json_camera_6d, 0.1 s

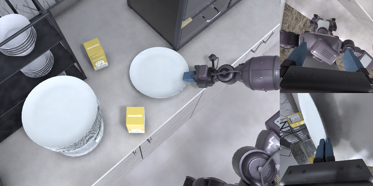R 199 -68 1112, -81 2 58, 53 44 73, 2. L 97 244 484, 4 37 93, 43 -85 31, 94. Camera 1067, -4 -37 -93
{"right": {"position": [0.199, -0.068, 1.112], "rotation": [0.242, -0.900, 0.363, 0.532, 0.436, 0.726], "gripper": 0.002}, "left": {"position": [0.097, 0.244, 0.484], "rotation": [-0.902, -0.387, 0.192, 0.430, -0.847, 0.314], "gripper": 0.094}}

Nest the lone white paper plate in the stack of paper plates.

{"right": {"position": [0.201, -0.071, 1.077], "rotation": [0.219, -0.910, 0.352, 0.539, 0.414, 0.733], "gripper": 0.000}, "left": {"position": [0.097, 0.244, 0.484], "rotation": [-0.902, -0.387, 0.192, 0.430, -0.847, 0.313], "gripper": 0.094}}
